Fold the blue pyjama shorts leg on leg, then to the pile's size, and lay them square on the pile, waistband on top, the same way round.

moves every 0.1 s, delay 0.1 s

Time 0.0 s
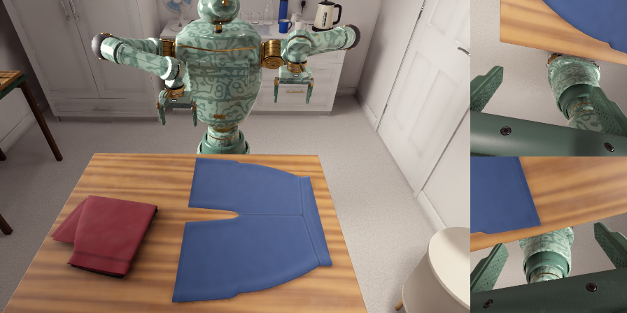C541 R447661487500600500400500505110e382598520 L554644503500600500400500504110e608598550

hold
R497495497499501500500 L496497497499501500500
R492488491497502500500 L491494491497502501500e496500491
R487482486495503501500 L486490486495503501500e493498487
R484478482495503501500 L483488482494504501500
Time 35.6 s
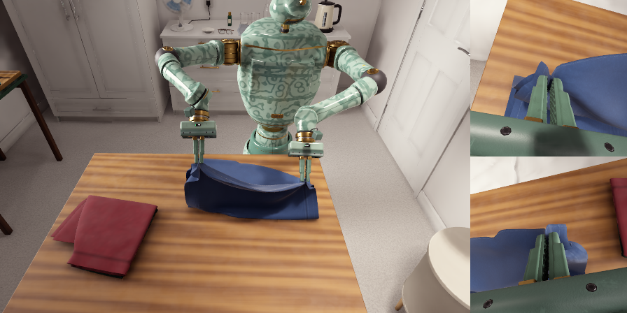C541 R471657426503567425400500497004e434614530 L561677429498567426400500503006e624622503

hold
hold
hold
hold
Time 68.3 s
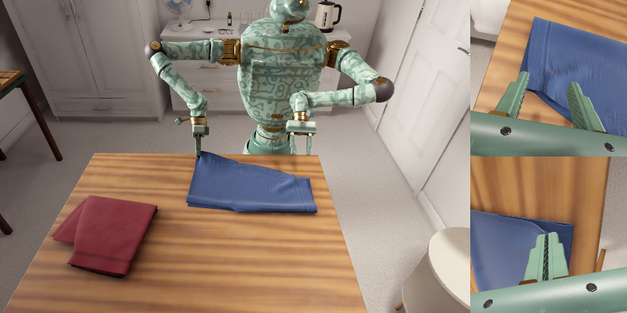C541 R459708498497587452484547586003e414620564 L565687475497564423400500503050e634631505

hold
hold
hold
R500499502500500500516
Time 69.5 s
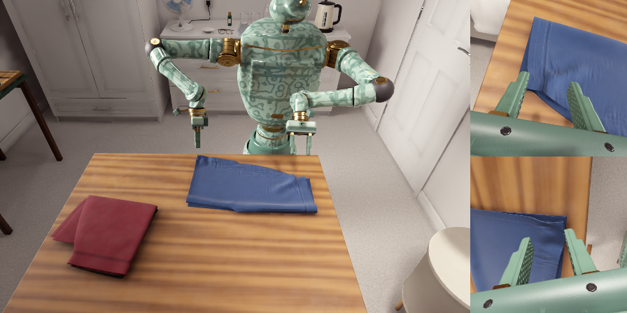C541 R458696502498594465484534592041e413618571 L565686475497564423400500503050e634631505

R502478500510500500500
R502478498510500499503
R503478495508500499500
R503479493508500500500
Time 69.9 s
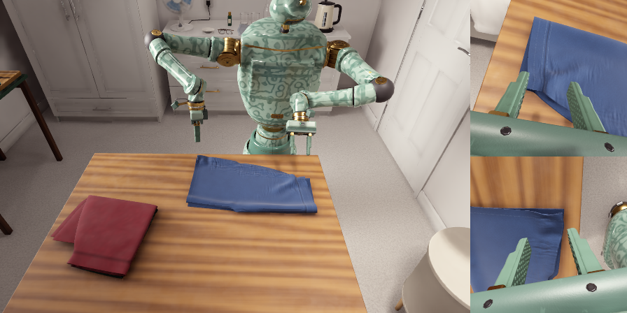C541 R459688501499597477484523596048e416610567 L565687475497564423400500503050e634631505

R503482494508500500500
R503486495506500499500
R502492497
R501497499500500500503
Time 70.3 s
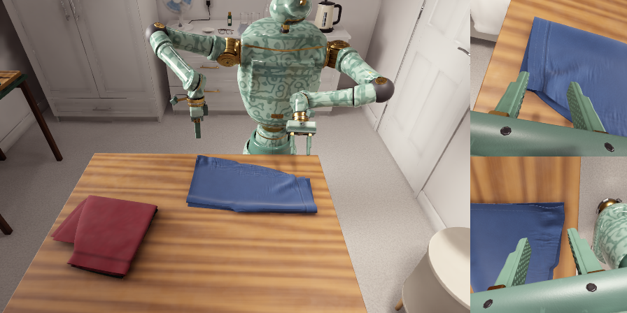C541 R461681499499599486484514598048e420601561 L565687475497564423400500503050e634631505

hold
R500500501
hold
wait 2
B501497500
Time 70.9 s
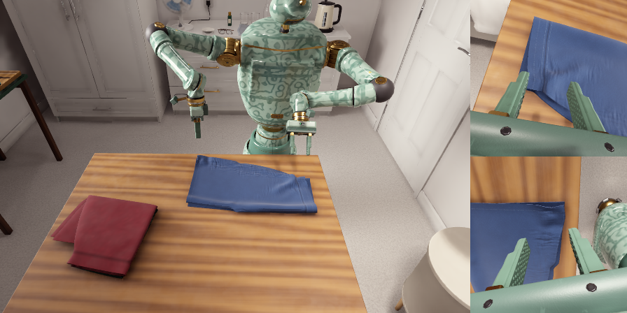C541 R461681499499599486484514598051e420601561 L565687475497564423400500503050e634631505

B504490499
B508481498
B512473498
B515466497
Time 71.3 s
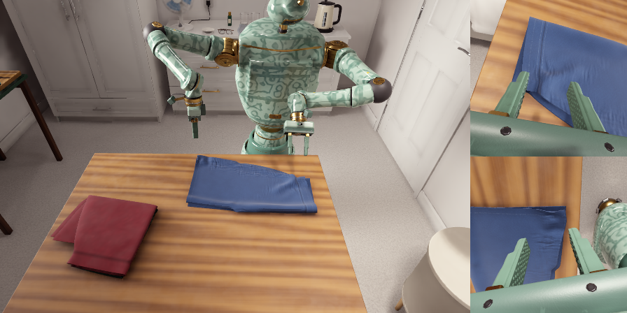C541 R457680498499599486485514598051e416601559 L561686473497564423400499504050e630631503

B518459496
B520454496
B522449496
B524445495
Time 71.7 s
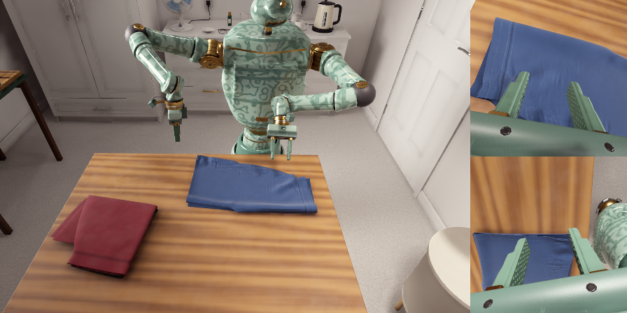C541 R435681491499599486486514598051e392601552 L539687465496564423400500505050e605631493

B525442495
B525441495
B526440495
B525442494
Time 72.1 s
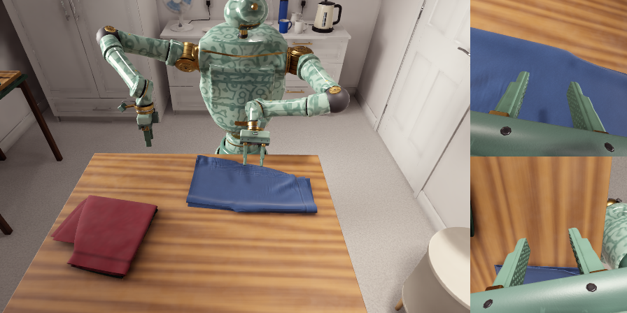C541 R407681482499599486487514598051e365601544 L511687455495564423400500506050e578631482

B524444495
B522448495
B521453496
B518459496
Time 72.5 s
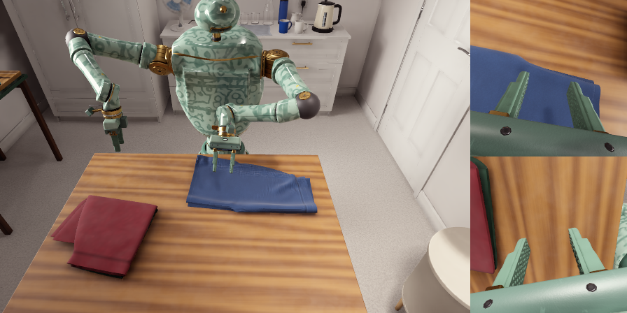C541 R381681475499599486489514598051e341601538 L484687446494564423400500508050e553631472

L502500501500500500500 B515464497
L501499501 B512471497
B509480498
B505488499
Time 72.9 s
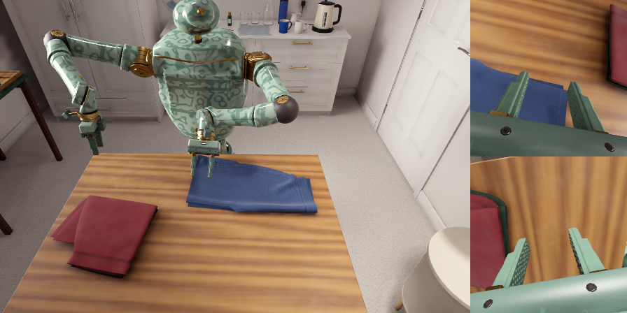C541 R365681471499599486490514598051e328601535 L468686441493564424400500509050e538631467

hold
hold
L508498502502500500500
L514497502504500500500
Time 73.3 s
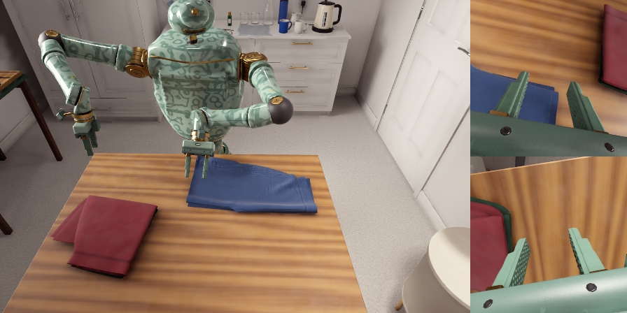C541 R364681470498599486490514598051e326601534 L467686441493564424400500509050e539631467

L518497502505500500500
L520496503506500500503
L522496504507500500500
L524496504507500501500
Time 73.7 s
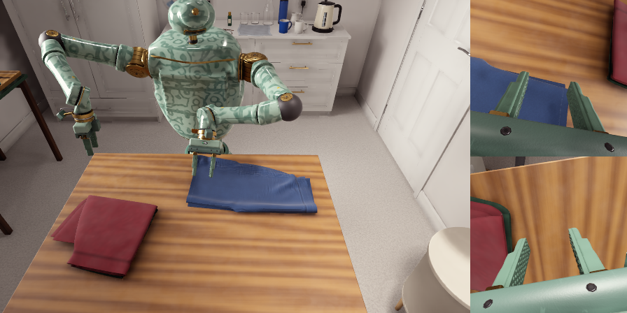C541 R364681470498599486490514598051e326601534 L475685442493571430400499509053e549628470

L526496503508500500500
L528496503509500500500e529488516
L529496504509500500500e531490519
L530496504509500500503e533494522
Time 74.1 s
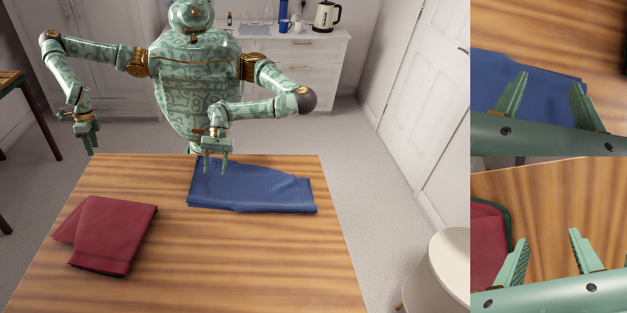C541 R364681470498599486490514598051e326601534 L486684444492579439400497508053e563624478

L532497504509500500500e531495524
L533497504510499500500
L533498503510499500500
L534498502510500500500
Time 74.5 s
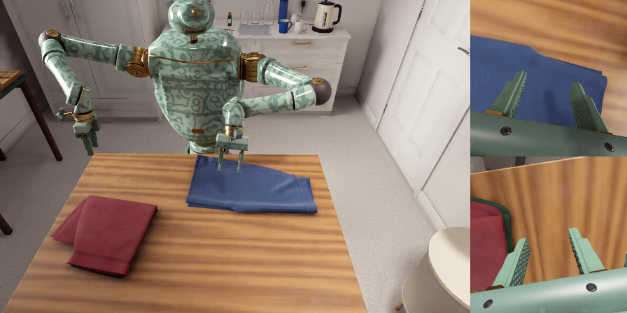C541 R364681470498599486490514598051e326601534 L498683445492586449400495507056e572623486

L536500502510500500500
L536501503510500500503
L536502502510500500500
L536503501509500500500
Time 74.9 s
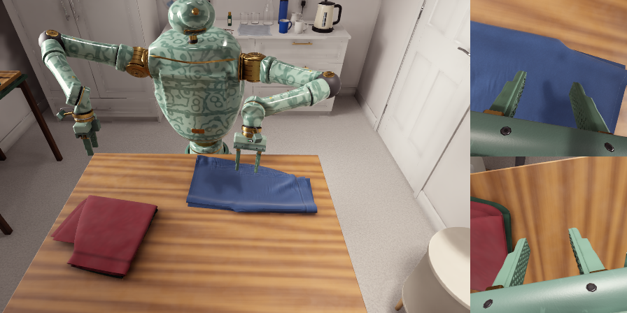C541 R364681470498599486490514598051e326601534 L514683447491593463400493506059e583623498

L537504500508500500500
L537505500508501501500
L537507499508501501500
L536508499507500500503
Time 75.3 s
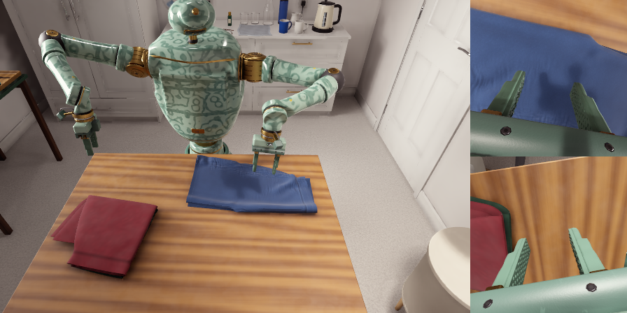C541 R364681470498599486490514598051e326601534 L531685447489597477401490506059e590625511

L536509499507500500500
L535509499506501500500
L533510498506501501500
L532510498506501501500
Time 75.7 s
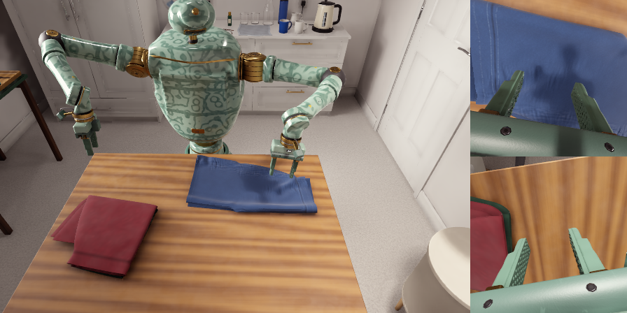C541 R364681470498599486490514598051e326601534 L547689447488598487401488506062e592626515

L531510498505501500500
L529509498504500500503
L527509498504500500500
L525508498504500500500
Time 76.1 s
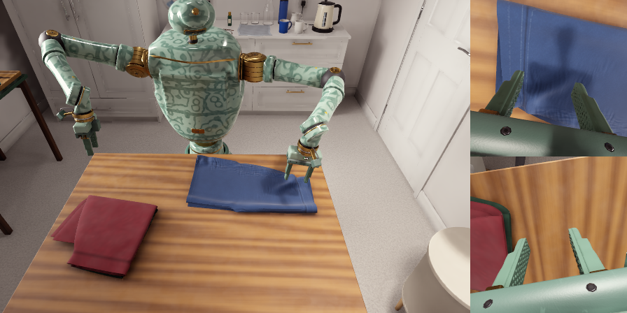C541 R364681470498599486490514598051e326601534 L560693447486599495401486506065e592627516

L522508498504501500500
L518506499503500500500
L510503500502500500500
L503501500
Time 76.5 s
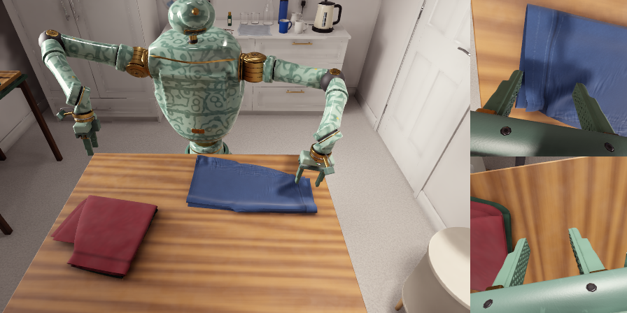C541 R364681470498599486490514598051e326601534 L569697446485599500401485506065e592628515

hold
hold
L500499501
hold
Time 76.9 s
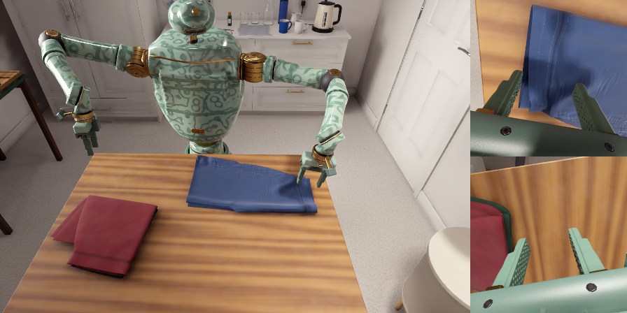C541 R364681470498599486490514598051e326600534 L569697446486599501401486506065e592628515

L501502501
L501506501
L502510501
L502513501
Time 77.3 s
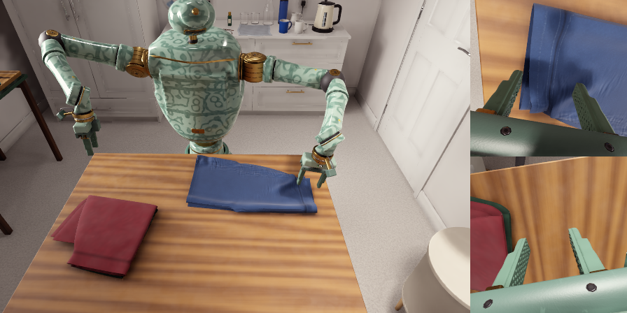C541 R364681470498599486490514598051e326600534 L570699446486599501401486506065e592629515

L502515502500500501500
L502516503
L503515503e500500500
L503515502e499499497
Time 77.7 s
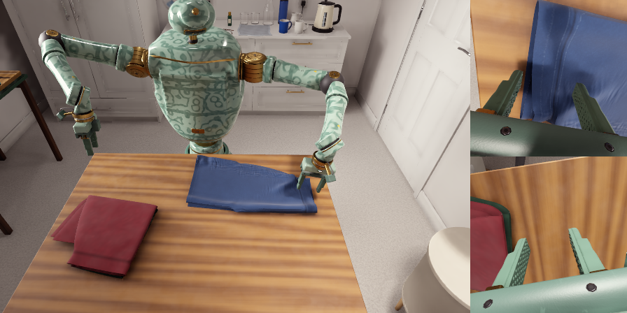C541 R364681470498599486490514598051e326601534 L571706447485599501401485506065e591630514

L503513502
L502511502
L501508501
hold
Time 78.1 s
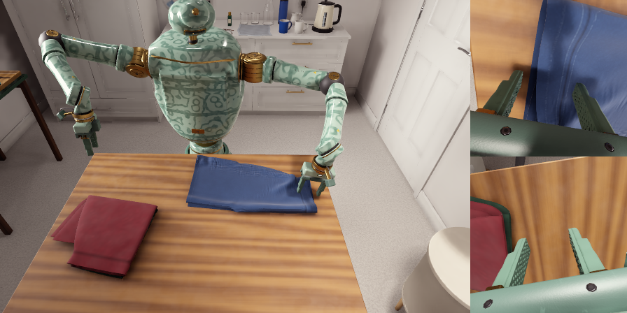C541 R364681470498599486490514598051e326601534 L572711448485599501401485506065e591630513

hold
L500499501
hold
hold
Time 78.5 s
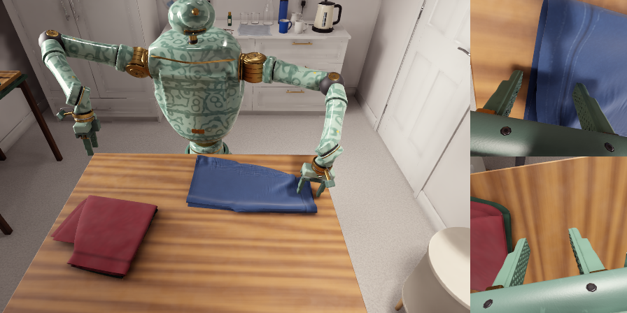C541 R364681470498599486490514598051e326601534 L572712448485599501401485506065e591630513

L500501500
L500502500
L500503500
L500503500
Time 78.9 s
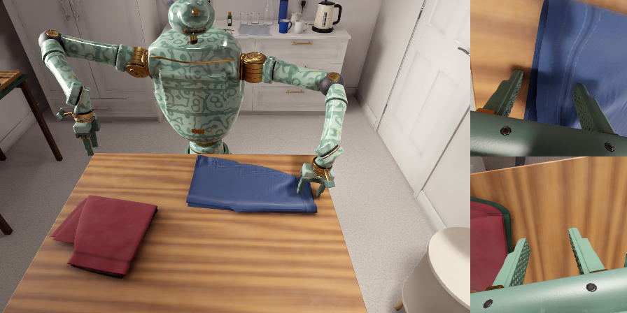C541 R364681470498599486490514598051e326601534 L572712448485599501401485506065e591631513

L500502501
L500502501
L500502501
L500503500
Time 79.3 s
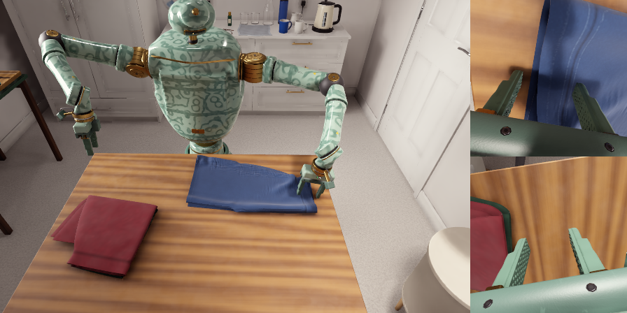C541 R364681470498599486490514598051e326601534 L572713448485599501401485506065e591631513

L500503500
L500502500
L500503500
hold
hold
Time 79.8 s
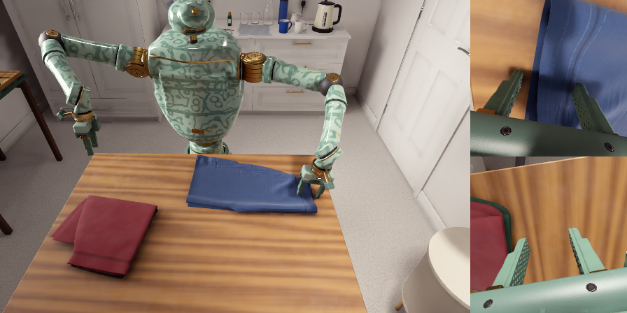C541 R364681470498599486490514598051e326601534 L572714448486599501401486506064e591631512

L499502501500500501495
L498502501
L497502501500500501494
L496502501
L495502501500500502494
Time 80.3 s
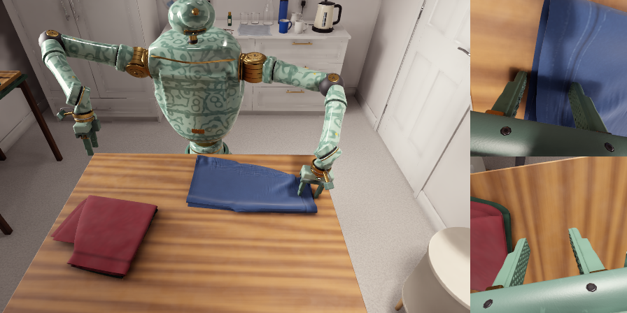C541 R364681470498599486490514598051e326601534 L571714448486599501401486506055e591631513

L494502501
L495502500500500502493
L494502501500500503500
L495501500500500504494
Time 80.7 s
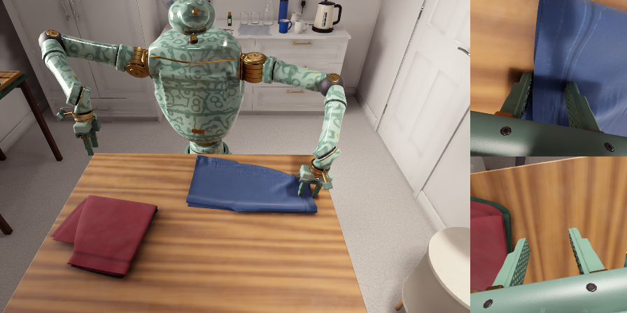C541 R364681470498599486490514598051e326601534 L570714448485599501401485506044e591631513

L494502500500500504500
L495502500500500504493
L494502500500500505500
L495501500501500505494
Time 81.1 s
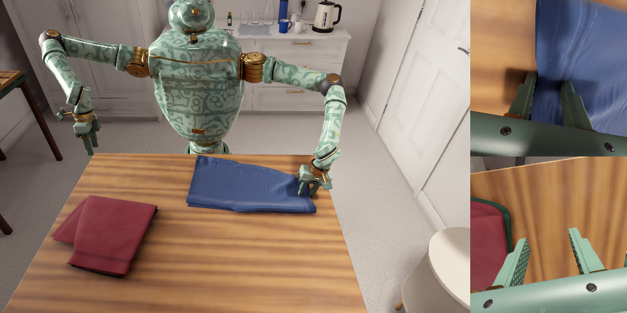C541 R364681470498599486490514598051e326601534 L569714448481598501402481506032e591631513

L494501500500500504500
L495501500500500502493
L495501501
L496501501500500501494
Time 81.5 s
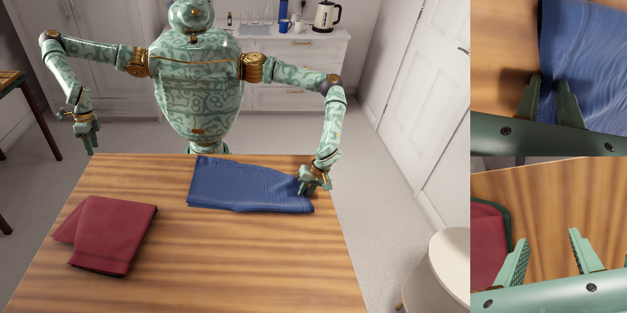C541 R364681470498599486490514598051e326601534 L567715448477597502403477506021e590632512

L497501501
L497501501500500500494
L497501501500500500500
L498501500500500500495
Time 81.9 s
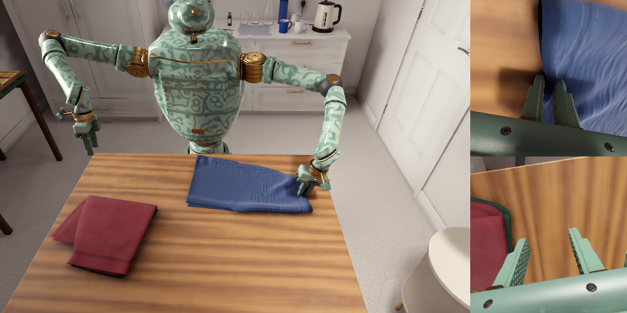C541 R364681470498599486490514598051e326601534 L566715448477597501403477506012e590632512

L499502500
L500502501500500500496
hold
hold
L500502501
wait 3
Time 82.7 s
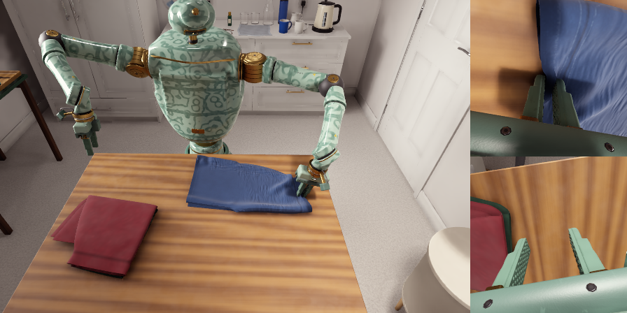C541 R364681470498599486490514598051e326601534 L565715448476597501403476506012e590632512

hold
hold
L500503500
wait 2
L499498501
L497493501
L496488501
L495483501
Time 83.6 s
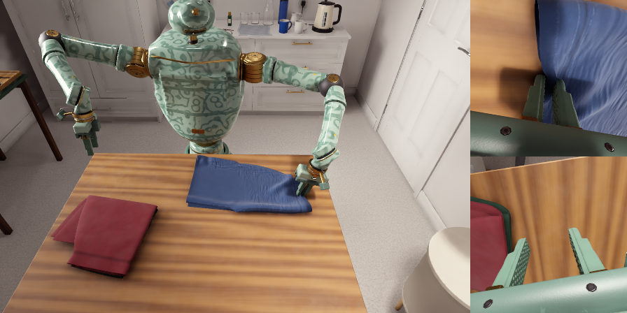C541 R364681470498599486490514598051e326601534 L565714448477597501403476506011e591631513

L494481501
L493480501500500499500
L493480501
L492480501500500498500
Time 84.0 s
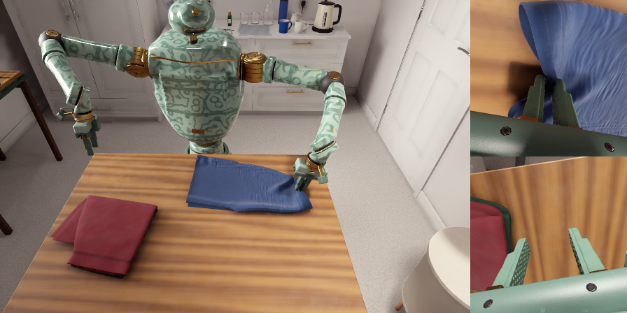C541 R364681470498599486490514598051e326601534 L562705449477597501403477506011e592629515

L490480501500500498500
L489481501500500498500
L488482502500500497500
L487483502500500496500
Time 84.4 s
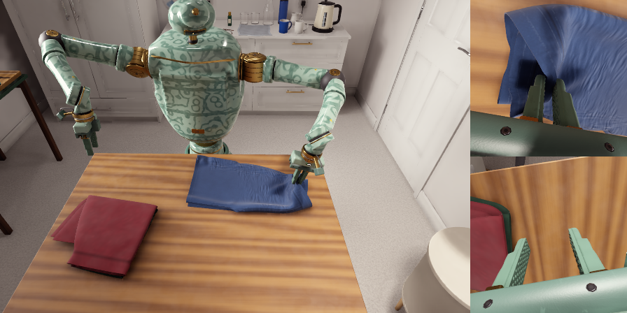C541 R364681470498599486490514598051e326601534 L558698449480598501402480506011e592628515

L487484501500500496500
L486485501500500497500
L486486502500500497500
L487487502500500496500
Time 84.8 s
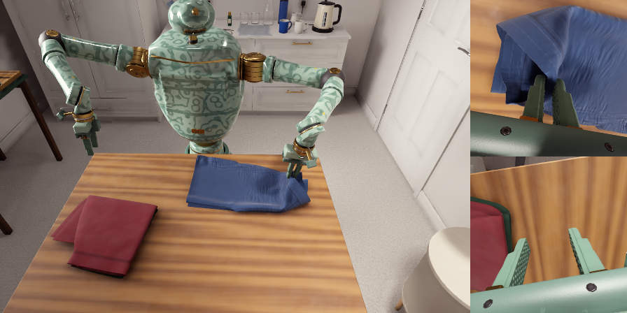C541 R364681470498599486490514598051e326601534 L552691449485599501401485506011e591626513

L487489501500500496500
L488490501500500497500
L489491502500501497500
L490492501500501497500
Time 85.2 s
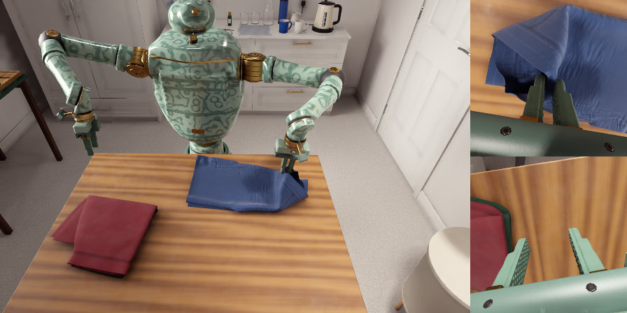C541 R364681470498599486490514598051e326601534 L546685449492600500401492506011e589624509

L492493501500500498500
L494494501
L496496501500500499500
hold
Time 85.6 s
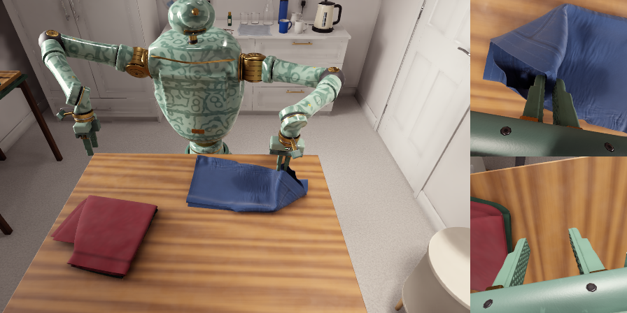C541 R364681470498599486490514598051e326601534 L543683449494600500400494506011e588623507

hold
hold
hold
hold
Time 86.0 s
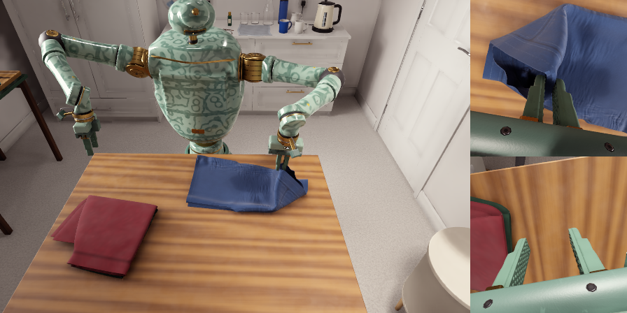C541 R364681470498599486490514598051e326601534 L543682450495600500400495506011e588623507

hold
L502502500500500501500
L505505500
L507507500500500501500
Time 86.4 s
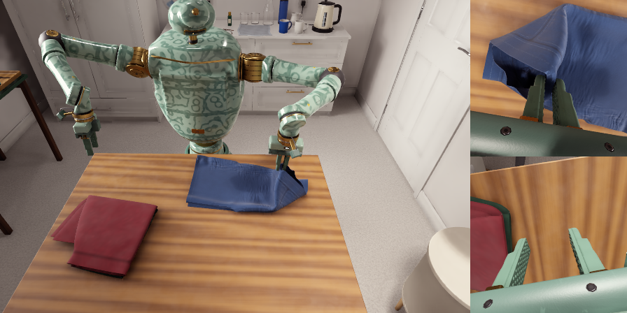C541 R364681470498599486490514598051e326601534 L543683449494600501400494506011e589624508

L507508500500500502500
L508508500500500502500
L510509500500500502500
L511511500500500502500
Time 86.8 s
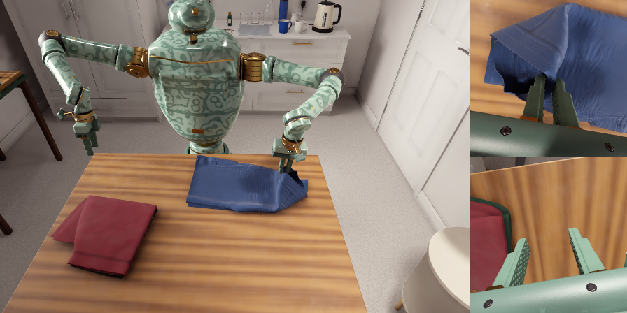C541 R364681470498599486490514598051e326601534 L547687449492600501401492506011e590625510

L512512499500500502500
L513512499500500502500
L513513499500499502500
L514514499499500502500
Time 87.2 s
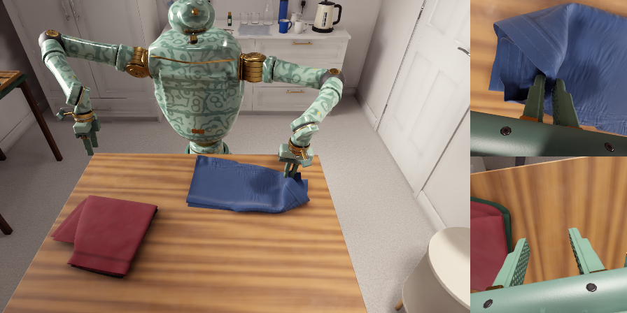C541 R364681470498599486490514598051e326601534 L552692449488599501401488506011e591627512

L515514499499500502500
L515514499
L515515499
L515515499500500500500
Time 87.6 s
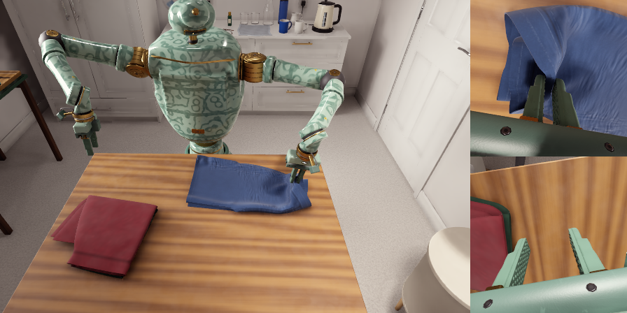C541 R364681470498599486490514598051e326601534 L558698449486599501401486506011e591628514

L515514499
L515514500
L514513499e500499500
L513512499
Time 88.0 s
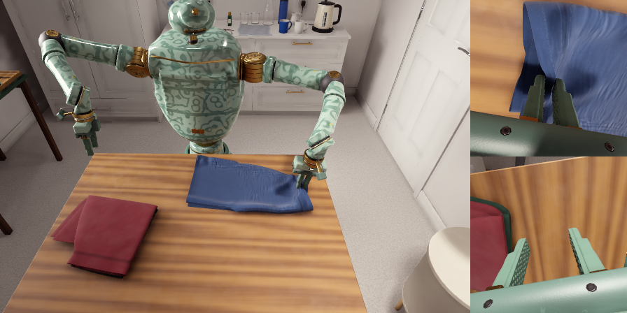C541 R364681470498599486490514598051e326601534 L565705449486599501401486506011e591630514

L511510499
L510509500
L508507500500500500511
L505503500
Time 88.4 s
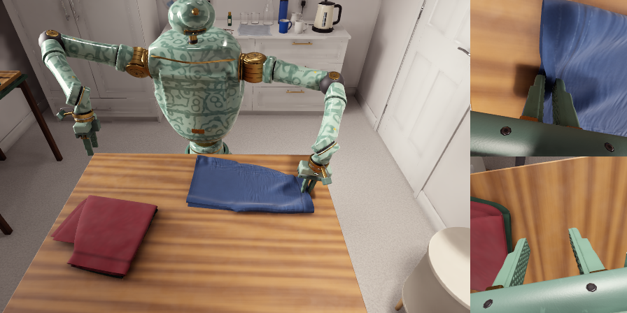C541 R364681470498599486490514598051e326601534 L570710448486599501401486506011e591630514

hold
hold
L499499500500500500518
L500497500
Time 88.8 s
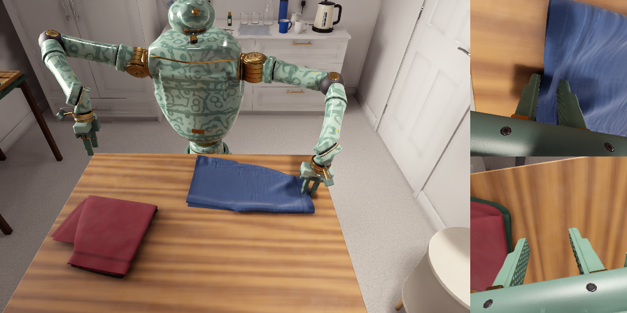C541 R364681470498599486490514598051e326601534 L571710448486599501401486506036e591630514

L500495500500500500508
L500493501500500499500
L499492501500500498511
L499491500499500497500
